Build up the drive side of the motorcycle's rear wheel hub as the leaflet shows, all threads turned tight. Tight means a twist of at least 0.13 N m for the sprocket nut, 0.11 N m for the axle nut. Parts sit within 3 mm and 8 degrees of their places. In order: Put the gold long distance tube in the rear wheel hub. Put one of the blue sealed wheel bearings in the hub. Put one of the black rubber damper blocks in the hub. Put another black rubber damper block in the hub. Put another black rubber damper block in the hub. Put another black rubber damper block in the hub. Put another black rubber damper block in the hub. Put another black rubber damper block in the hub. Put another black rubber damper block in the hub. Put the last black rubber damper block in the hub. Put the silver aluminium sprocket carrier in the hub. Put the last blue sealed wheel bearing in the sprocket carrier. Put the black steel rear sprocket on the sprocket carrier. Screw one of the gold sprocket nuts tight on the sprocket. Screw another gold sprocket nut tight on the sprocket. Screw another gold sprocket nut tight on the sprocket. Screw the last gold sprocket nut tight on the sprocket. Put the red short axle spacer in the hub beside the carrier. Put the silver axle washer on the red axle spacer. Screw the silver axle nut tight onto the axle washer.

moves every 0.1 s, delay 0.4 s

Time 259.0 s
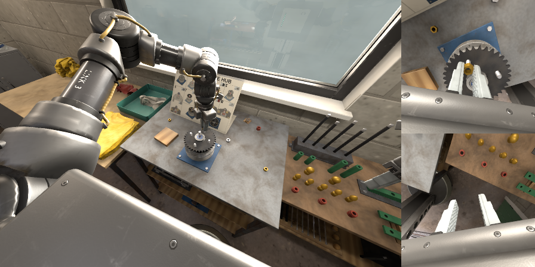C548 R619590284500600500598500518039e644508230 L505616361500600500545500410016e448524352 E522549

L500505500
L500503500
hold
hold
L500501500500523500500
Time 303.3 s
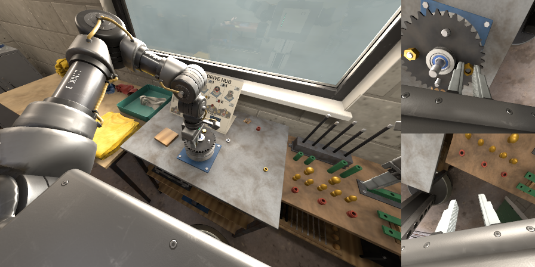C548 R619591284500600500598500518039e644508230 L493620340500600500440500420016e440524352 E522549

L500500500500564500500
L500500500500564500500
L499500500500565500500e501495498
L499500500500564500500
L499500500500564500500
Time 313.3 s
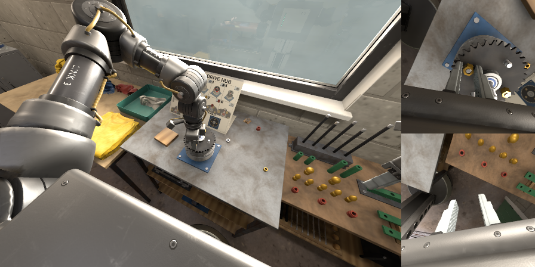C548 R619591284500600500598500518039e644508230 L493620340500600500477500597022e442520351 E522549

L500500500500436500500e499503501
L499500500500436500500
L500500500500436500500
L500500500500436500500e499503501
L500500500500436500500
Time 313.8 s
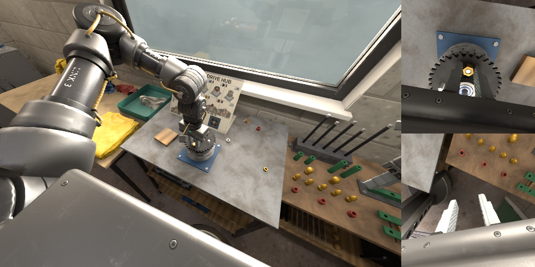C548 R619590285500600500598500518039e644508230 L493620340500600500406500535022e441522351 E522549

L500500500500437500500
L500500500500436500500e499503501
L500500500500435500500
L500500500500436500500
L500500499500439500500
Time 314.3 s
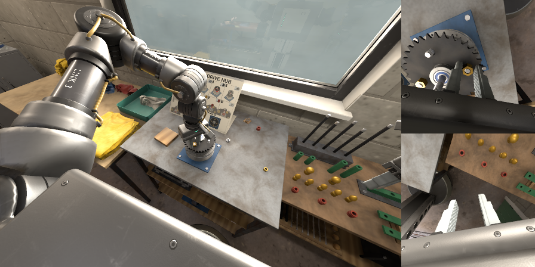C548 R619590285500600500598500518039e644508230 L493620340500600500432500426022e440524352 E522549

L500499500500459500500e500500500
L499500500500480500478
hold
L500500499
hold
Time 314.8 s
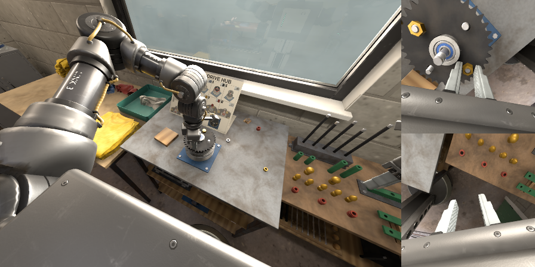C548 R619590284500600500598500518039e644508230 L494620340500600500520500402022e440526352 E522549

hold
hold
L500500499500524500500
L500500499500548500500
L500500499500562500500e501497499
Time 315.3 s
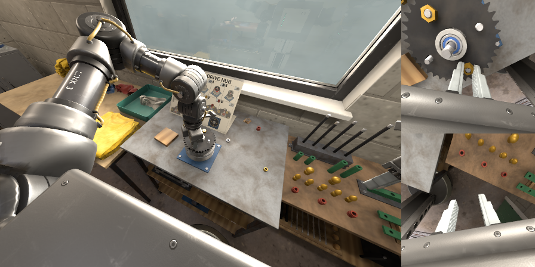C548 R619591284500600500598500518039e644508230 L493620340500600500529500404016e440525352 E522549

L500500499500565500500
L500500499500566500500e503494498
L500500499500565500500
L500500498500565500500
L500500498500564501500
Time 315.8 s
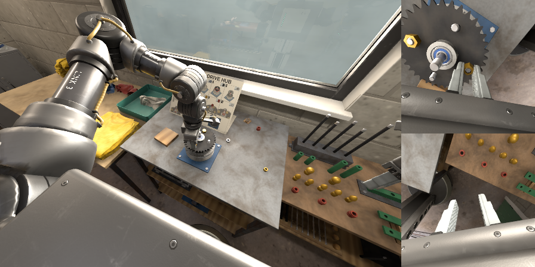C548 R619590284500600500598500518039e644508230 L493620340500600500458500409016e440525352 E522549

L500500498500565501500e503495499
L500500498500564500500
L499500498500565500500e501494498
L499500498500565500500
L499500498500565501500
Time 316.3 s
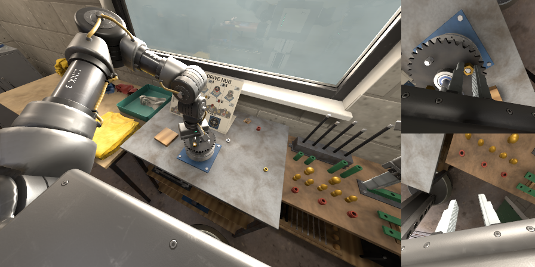C549 R619591284500600500598500518039e645508230 L494621340500600500400500494016e441523351 E522549

L499500498500566501500e504494498
L499500498500565501500
L498500499500564501500
L498500499500565501500
L498500499500564501500e503494498
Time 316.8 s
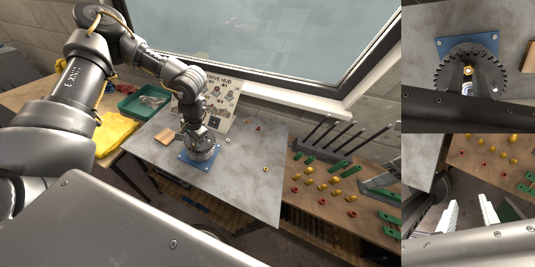C549 R619591284500600500598500518039e644508230 L494621340500600500449500586016e442521351 E522549

L498500499500564501500
L498500500500565501500
L498500500500565501500
L498500500500564501500e503495498
L499500500500564501500
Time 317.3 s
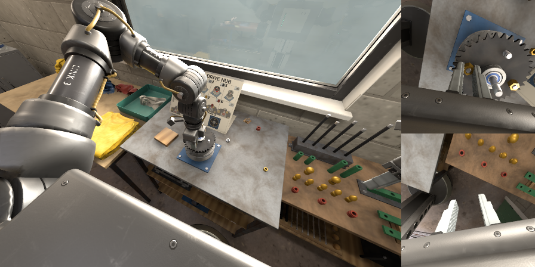C548 R619590284500600500598500518039e644508230 L494621340500600500561500580016e442518350 E522549

L499500500500561501500
L499500500500541501500
L499500500500521500510
L499499500500506500506
hold
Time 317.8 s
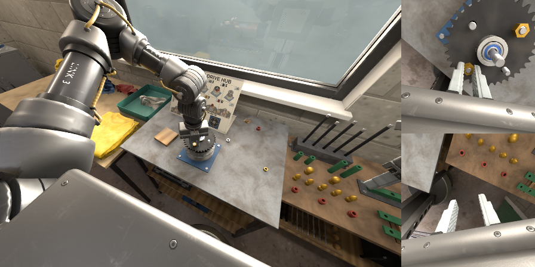C548 R619590284500600500598500518039e644508230 L493621340500600500600500495016e443517350 E522549

hold
L500500500500496501500
L501500500500476500500e504499499
L501500500500453500500
L500500500500439500500
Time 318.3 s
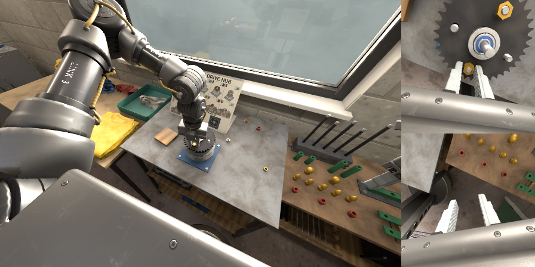C548 R619590284500600500598500518039e644508230 L493620340500600500597500477022e443517350 E522549

L499500500500437500500
L499500500500436500500e498503501
L500500500500436500500
L500500500500436500500
L500500500500436500500e499504501
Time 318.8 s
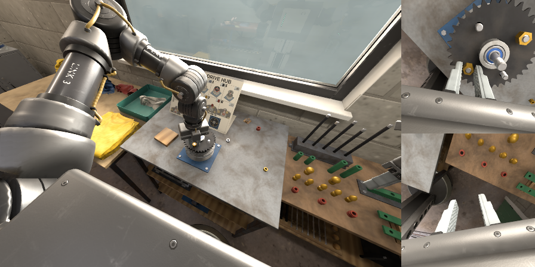C548 R619590284500600500598500518039e644508230 L493621340500600500588500547022e443518350 E522549

L500500500501436500500
L500500500501436500500
L500500499500436500500e499504501
L500500500500436500500
L500500500500436500500
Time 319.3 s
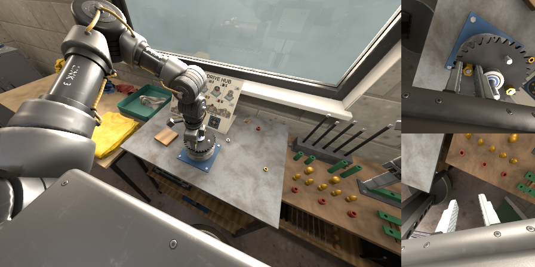C548 R619590284500600500598500518039e644508230 L493621340500600500499500600022e442520351 E522549

L500500500500436500500e499503501
L499500500500437500500
L500500500501436500500
L500500499500435500500
L500500500500436500500e499503501
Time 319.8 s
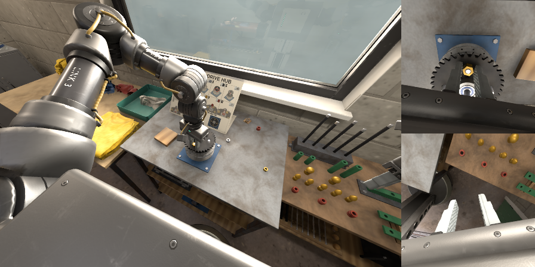C548 R619590284500600500598500518039e644508230 L493621340500600500407500536022e441522351 E522549

L499500500500436500500
L500500500500437500500
L500500499500436500500e499504501
L500500500500435500500
L500500500500437500500
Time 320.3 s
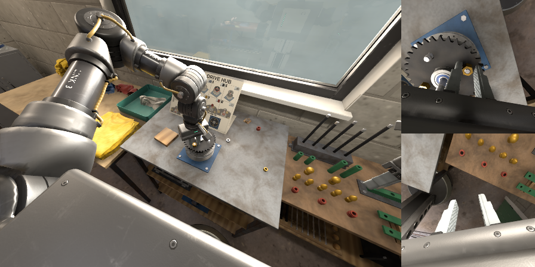C548 R619591284500600500598500518039e644508230 L493621340500600500418500443022e440524352 E522549

L500500500500439500500e501502500
L500500500500459500500
L500500500500479500478
L500499500500494500500
hold
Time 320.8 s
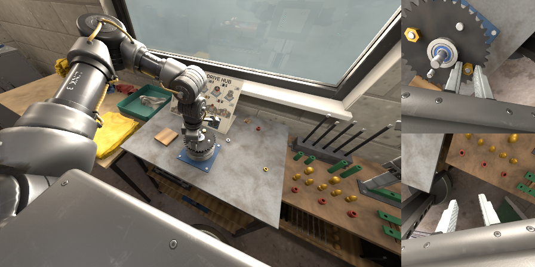C548 R619590284500600500598500518039e644508230 L493621340500600500510500401022e440526352 E522549

hold
L500500499
hold
hold
hold
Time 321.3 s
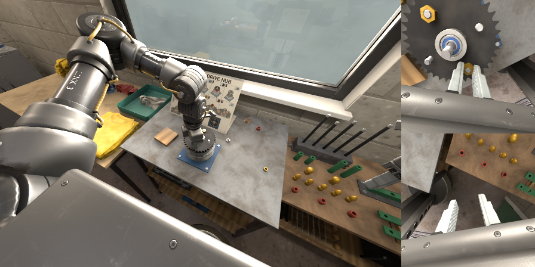C548 R619590284500600500598500518039e644508230 L493621340500600500529500404016e440525352 E522549

L500500499500523500500
L500500499500546500500
L500500499500559500500e502496499
L500500499500561500500
L500500499500561500500
L500500499500561500500e503496498
L501500498500560500500
L501500498500560500500
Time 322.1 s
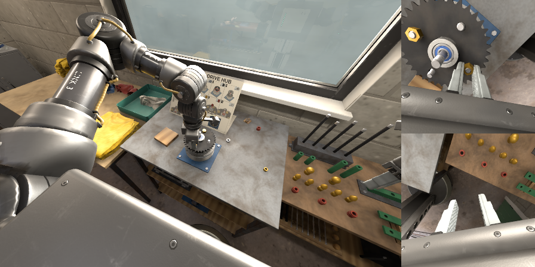C548 R619591284500600500598500518039e644508230 L493621340500600500472500404016e440525352 E522549

L500500498500561500500
L500500499500562500500e501497499
L500500499500561500500
L500500499500561500500e503494498
L500500499500561500500
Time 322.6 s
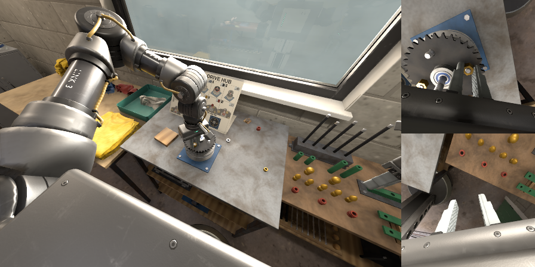C548 R619590284500600500598500518039e645508230 L494621340500600500404500473016e441523352 E522549

L500500499500561500500
L500500499500560501500
L500500499500560500500e504495498
L500500499500560500500
L500500499500560500500
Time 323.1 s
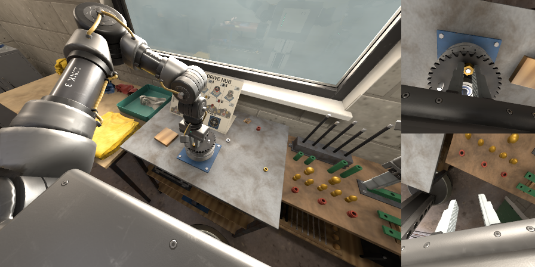C548 R619591284500600500598500518039e644508230 L494621340500600500427500569016e442521351 E522549

L500500499500560500500
L500500499500557500500e503495498
L500500499500546500500
L500500499500533500500
L500500499500525500500
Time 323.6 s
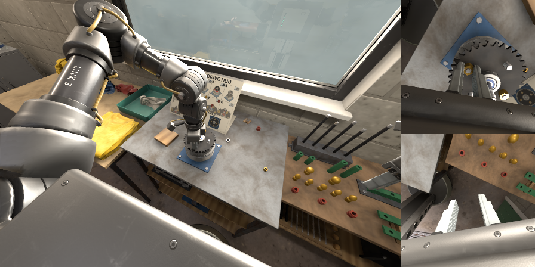C548 R619591284500600500598500518039e644508230 L494621340500600500521500598016e442520351 E522549

L500500499500521500500
L500500499500514500500
hold
hold
hold
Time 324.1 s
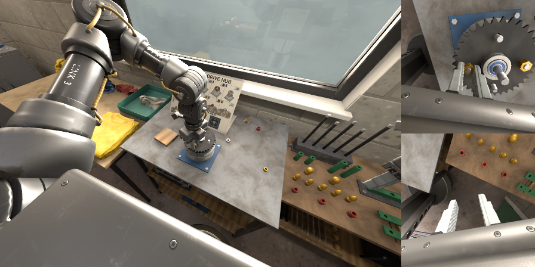C548 R619591284500600500598500518039e644508230 L494621339500600500576500565016e443518350 E522549

L501500500500500500510
L501500500500500500506
hold
hold
L499495500
L499486500
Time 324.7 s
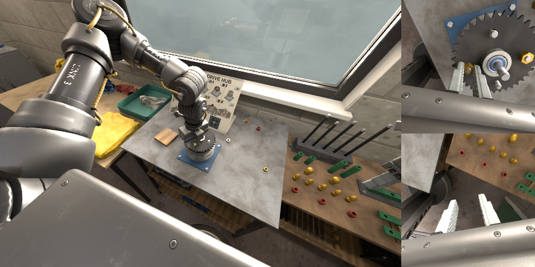C548 R619591284500600500598500518039e645508230 L494621339500600500581500559022e443518350 E522549

L499473503500493500509
L497462508500481500500
L494464520500468500500e483478489
L490480533500460500500e483491495
L488498543499456500500e487505501
